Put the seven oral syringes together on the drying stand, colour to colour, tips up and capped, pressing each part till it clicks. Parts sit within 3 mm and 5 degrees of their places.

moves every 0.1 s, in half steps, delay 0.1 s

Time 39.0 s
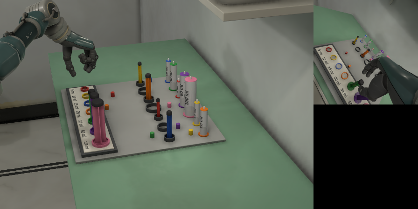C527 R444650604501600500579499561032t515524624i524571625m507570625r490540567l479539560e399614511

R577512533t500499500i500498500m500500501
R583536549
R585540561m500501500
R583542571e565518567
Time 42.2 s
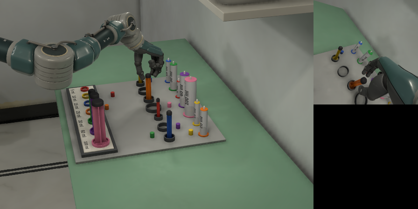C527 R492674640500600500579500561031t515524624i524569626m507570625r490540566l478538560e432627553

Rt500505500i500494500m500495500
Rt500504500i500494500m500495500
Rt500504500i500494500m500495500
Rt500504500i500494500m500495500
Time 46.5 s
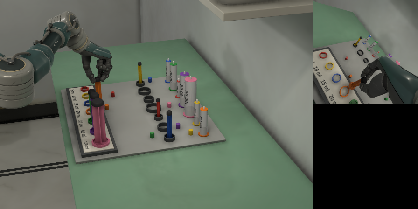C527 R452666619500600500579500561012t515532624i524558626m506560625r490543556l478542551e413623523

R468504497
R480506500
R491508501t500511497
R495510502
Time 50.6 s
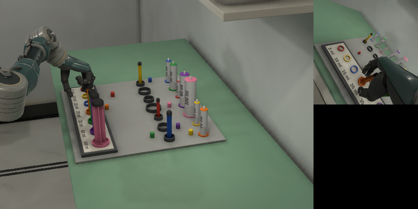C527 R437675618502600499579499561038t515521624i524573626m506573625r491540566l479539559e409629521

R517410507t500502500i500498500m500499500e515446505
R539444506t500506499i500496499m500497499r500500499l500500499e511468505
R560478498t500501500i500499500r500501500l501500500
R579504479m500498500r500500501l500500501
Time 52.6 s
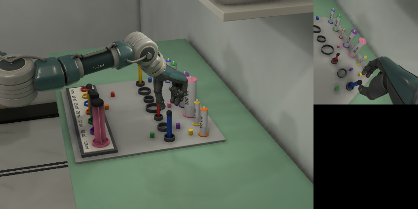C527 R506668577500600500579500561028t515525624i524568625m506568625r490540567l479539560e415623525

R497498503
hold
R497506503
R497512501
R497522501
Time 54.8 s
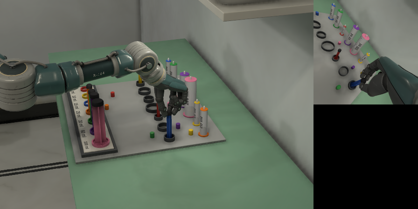C527 R506675577501600500579500561011t515532625i524557626m506558626r490540567l479539560e414625525

Rt501510497m500496498r500500497
Rr500500497l501501497
Rr500500497
Rm499495498r500500497l500500498
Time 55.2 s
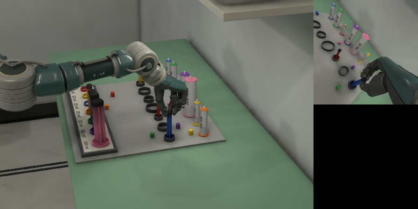C527 R506675577500600500579500561009t515534624i524558625m507558625r490540563l479539557e414626525

Rr500500497l500500498
Rl500500498
R497488501r500501497l500501498
R497468501l500501498
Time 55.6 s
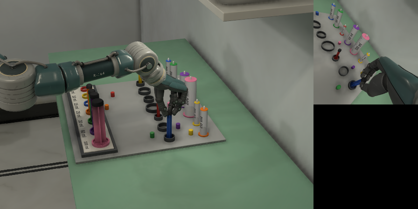C527 R506675577500600500579500561009t516534624i524558625m506558625r490540560l479540554e414626525

R489448510
R473436527r499501498l500501499e499472493
R453440547e494472489
R434456567e492476488
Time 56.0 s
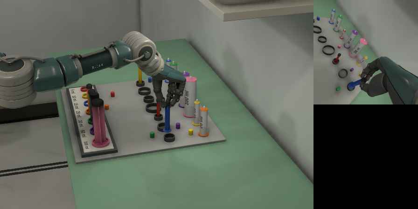C527 R504666579501600500579499561008t516535624i524557625m506558625r490541557l478541552e414622524

R420478579t500510497i499495499r500502499l500501499
R416490584t500511497m500494498
R416500584
R416506584i499495498
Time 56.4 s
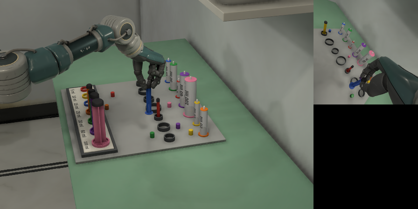C527 R490660594501600500579499561008t515535624i524557625m506558625r490543556l478542551e412619521

R416510584m500494497
R416512584
R417514582
R417516582
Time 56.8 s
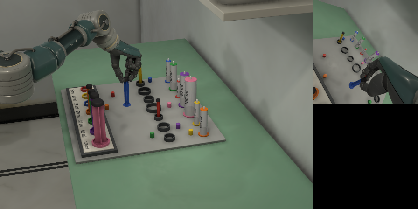C527 R473662610501600500579499561008t515535624i524557625m506558625r490543556l478542551e414620523

R419518581e530512537
R423516578e534508543
R435512565
R451510548
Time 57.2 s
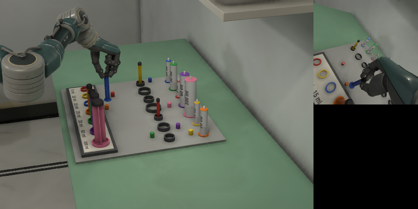C527 R457665627501600500579499561008t515535624i524557625m506558625r490543556l478542551e420623531

R470504529
R486502513
hold
hold
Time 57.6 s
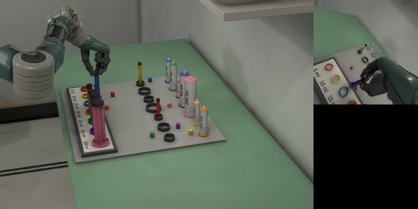C527 R451667633501600500579499561008t515535624i524557625m506558625r490543556l478542551e423624536

hold
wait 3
R488500502
R478500499
R467502495
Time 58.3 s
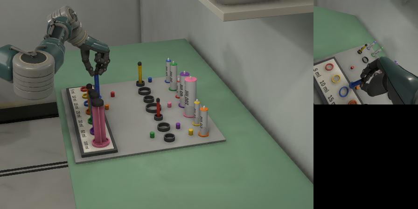C527 R450667633500600500579500561008t515535624i524557625m506558625r490543556l478542551e423625536

R464504493
R469506495
R481508498
R491508501
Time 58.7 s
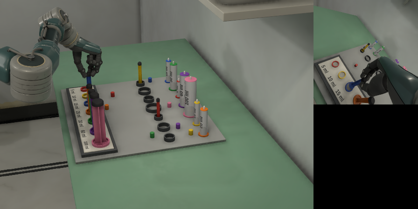C527 R444668632501600500579499561008t515535624i524557625m506558625r490543556l478542551e422626534

R497510503
R498510504
R499512502
R498510499502500501500
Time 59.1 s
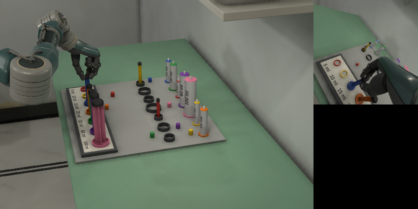C527 R443670632500600500579500561008t515535624i524557625m506558625r490543556l478542551e421627534

R498508499
R500504500502500501500
hold
hold
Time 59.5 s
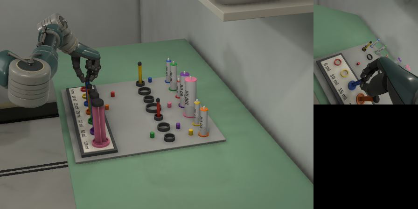C527 R443672632500600501579499561008t515535624i524557625m506558625r490543556l478542551e421628533

hold
R497500501
R497502501t501508497i499496498m500496498
R497504503t500503499i500499499m500499499
Rt500499500i500501500m500501500
Rt500499500i500501500m500501500
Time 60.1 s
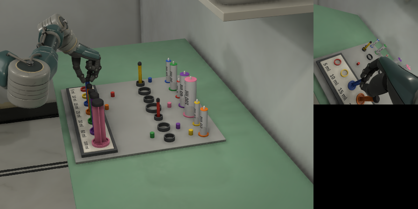C527 R443672632500600501579499561009t515534624i524557625m506558625r490543556l478542551e420628533

R497504503t500498500i500502500m500502500
R487504514t500498500i500503500m500503500
R476504525498500499500t500495500i500507500m500506500r500499501l500499501
R464506524t500490500i500511500m500510500r500499502l501497503
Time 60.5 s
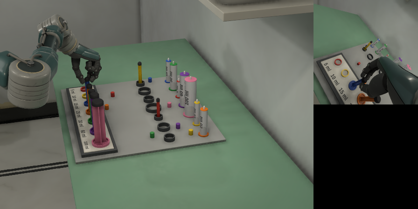C527 R442673632500600501579499561013t515532624i524559625m506561625r490543556l478542551e421629534

R457510514498500499500t500492500m500509500r500498506l501497504
R463512499r500499504l500500504
R477514492r500499507l500500503
R489516491r500499505e491502492
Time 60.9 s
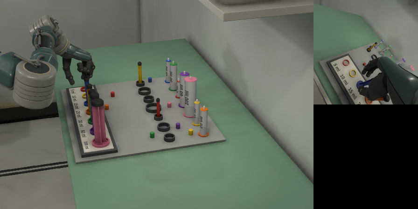C527 R435674635500600500579500561032t515523624i524570625m506571625r490541560l478540555e422632537

R494518498r500499503l500500502
R497522501r500500502l500500502
R497528501
R496530498l501500501
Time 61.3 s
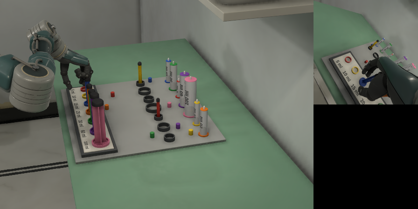C527 R434678634500600500579499561034t515523624i524570625m506571625r490540565l478540557e421633536

R493540495l501500501
R493540495
Rl500499501
hold
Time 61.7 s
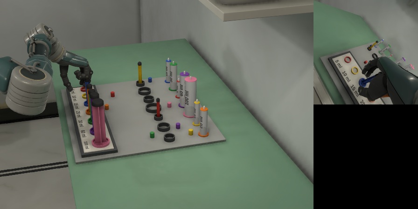C527 R434679634505600501579495561034t515522624i524570625m506571625r490540566l479540559e420635535

hold
R497518497
R497498497
R498472499
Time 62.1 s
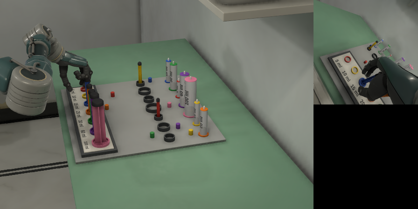C527 R434679634506600500579496561034t515522624i524570625m506571625r490540566l478539559e420635536

R503446503e512460503
R519442521e524456521
R540460543
R561480561
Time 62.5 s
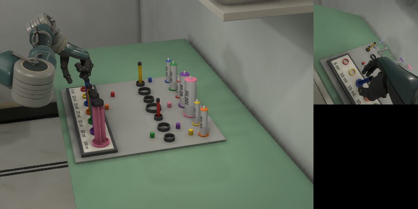C527 R436671634501600500579499561034t515522624i524570625m506571625r490540566l478539559e423629537

R573492568500500500500t500503500i499499500m500498500
R578498573t500504500i499497500m500495500
R578502573t500504500
R578502573t500502500i500501501m500499500
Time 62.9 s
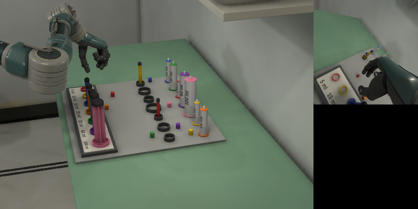C527 R450668647500600500579500561030t515525624i524569625m506569625r490540566l478539559e430627550

R578504571t500506499i500499500m500498499r500500498l500500499
R581504570t499500500i500501500m501500500r499500500l501500500e521492572
R584504567t500504499i500498499m500498499r500500499
R584502558t500498500i500498500m500500501r500500501l500500501
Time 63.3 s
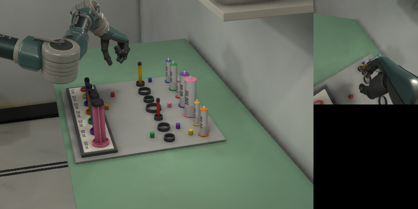C527 R467669662500600500579500561023t515529624i524568625m506566625r490540565l479539559e435627564

R577504549
R560502532t500497501
R541502520
R520500509
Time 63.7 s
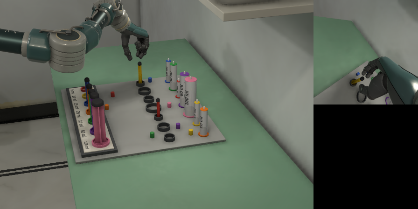C527 R482670671500600500579500561024t515527624i524566625m506567626r490540566l478539560e438626577

hold
hold
hold
hold
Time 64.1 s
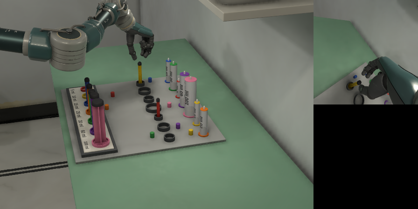C527 R485670672500600500579500561025t515527625i524566625m506567626r490540566l478539560e438626579

R498508499
R498516499
R498524499
R497528501
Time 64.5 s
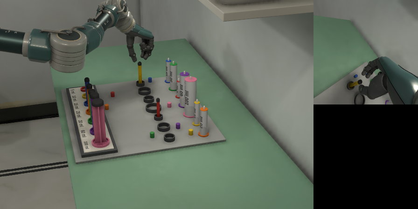C527 R485672672500600500579499561025t515527625i524566625m506567626r490540566l478539560e438627579

R497526501
R497520501
R497510501
hold
